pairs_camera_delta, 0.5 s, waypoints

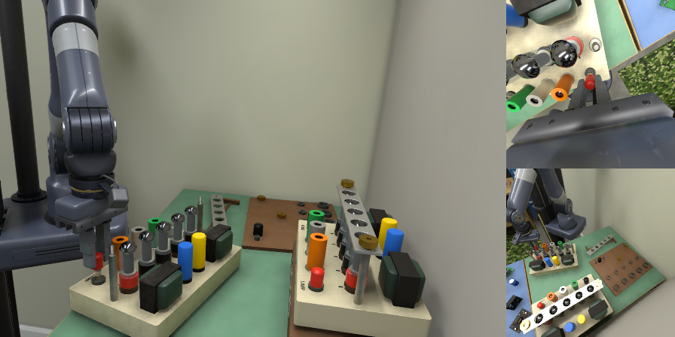R -273 154 657, -7 95 29, -42 24 -87, 19. Base. Camera 1255, 7 -96 -29

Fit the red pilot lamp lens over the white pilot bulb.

position x=-2 y=+26 z=+8 rotation rx=-0.1 ry=+0.0 rz=+0.0 grip=-18 | base forward=+0 left=+0 turn_left=+0.0
